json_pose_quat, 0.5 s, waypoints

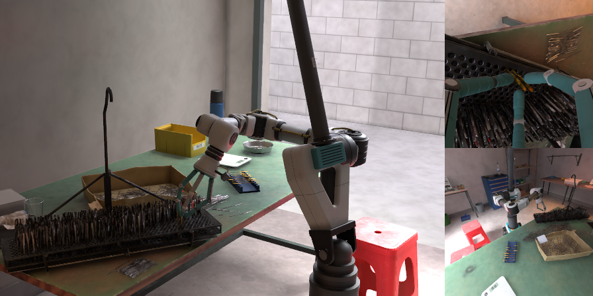R 368 342 120, 12 50 -86, 34 79 51, 17, tips 0 -15 199, 13 7 200, -13 8 200. Base. Camera -1056 1460 843, 71 -65 -27, -67 -74 1
{"arm": {"position": [0.368, 0.342, 0.120], "rotation": [0.014, 0.182, 0.946, 0.267], "gripper": 0.017, "thumb": [0.000, -0.015, 0.199], "index": [0.013, 0.007, 0.200], "middle": [-0.013, 0.008, 0.200]}, "base": [0.000, 0.000, 0.000]}

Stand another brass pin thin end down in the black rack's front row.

{"arm": {"position": [0.369, 0.204, 0.173], "rotation": [0.042, 0.355, 0.909, 0.215], "gripper": 0.013, "thumb": [0.000, -0.013, 0.199], "index": [0.010, 0.006, 0.199], "middle": [-0.011, 0.007, 0.199]}}
